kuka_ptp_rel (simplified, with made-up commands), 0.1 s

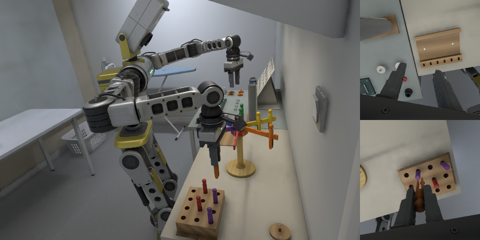R joints 75 93 -73 103 -89 92 33, 343 -490 227, 0 0 -100, -40 -92 0, 14. L joints 97 22 -87 76 94 -97 -168, 516 98 282, 1 0 -100, -66 -75 0, 45. Torso joints 466. Base. Camera 301 -1077 628, -7 91 -40, 99 2 -13

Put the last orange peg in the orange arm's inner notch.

R: PTP_REL {A1 1.58, A2 -4.15, A3 1.79, A4 -1.43, A5 -0.16, A6 3.61, A7 5.38}
R: GRIP(0.0)
